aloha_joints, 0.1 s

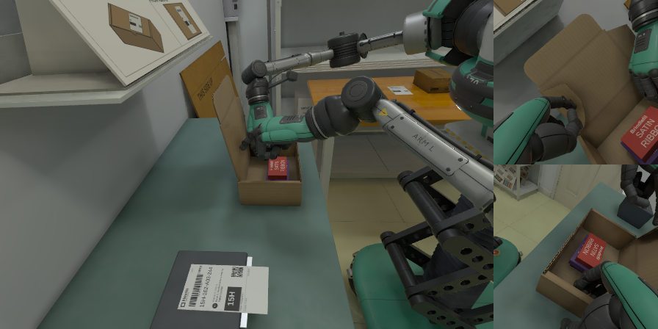R joints 82 34 -75 73 105 -79 -53, 534 -103 823, -18 -10 -98, -2 99 -10, 33, tips 15 24 125, 21 70 126, 4 73 126, -13 74 122, -27 73 109. L joints 57 52 -52 124 30 -63 47, 547 103 909, 32 -11 -94, -89 30 -33, 0, tips 33 -78 95, 28 -111 121, 5 -40 64, -10 -38 59, -22 -37 54. Torso joints 195. Base. Camera 534 565 1201, 10 -84 -54, -99 -8 -7
[0.988, 0.900, -0.901, 2.167, 0.529, -1.098, 0.814, 0.00, 0.033, -0.078, 0.095, 0.028, -0.111, 0.121, 0.005, -0.040, 0.064, -0.010, -0.038, 0.059, -0.022, -0.037, 0.054, 1.431, 0.596, -1.317, 1.273, 1.841, -1.374, -0.933, 0.34, 0.015, 0.024, 0.125, 0.021, 0.070, 0.126, 0.004, 0.073, 0.126, -0.013, 0.074, 0.122, -0.027, 0.073, 0.109, 0.195, 0.000, 0.000, 0.000]

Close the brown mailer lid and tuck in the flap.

[0.996, 1.028, -0.877, 2.260, 0.645, -1.051, 0.793, 0.00, 0.033, -0.079, 0.095, 0.028, -0.112, 0.120, 0.005, -0.040, 0.064, -0.010, -0.037, 0.059, -0.022, -0.038, 0.055, 1.422, 0.572, -1.340, 1.236, 1.830, -1.389, -0.938, 0.41, 0.015, 0.024, 0.125, 0.021, 0.070, 0.126, 0.004, 0.085, 0.130, -0.013, 0.077, 0.123, -0.027, 0.073, 0.109, 0.194, 0.000, 0.000, 0.000]
